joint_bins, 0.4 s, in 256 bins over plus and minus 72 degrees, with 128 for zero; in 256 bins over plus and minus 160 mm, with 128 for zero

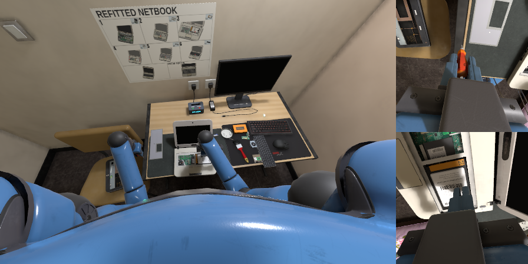R joints -25 -1 102 0 -101 -64, 394 -68 806, 0 0 -100, 100 -1 0, 3. L joints 18 -5 119 1 -110 -18, 396 313 880, 9 0 -100, -2 -100 -1, 20. Torso joints 705. Base. Head -5 60. Camera 96 -6 1614, 49 -4 -87, -8 -100 0

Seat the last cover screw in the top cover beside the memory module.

106 147 105 128 132 150 17 128 128 128 128 128 128 0 128 128 128 128 128 128
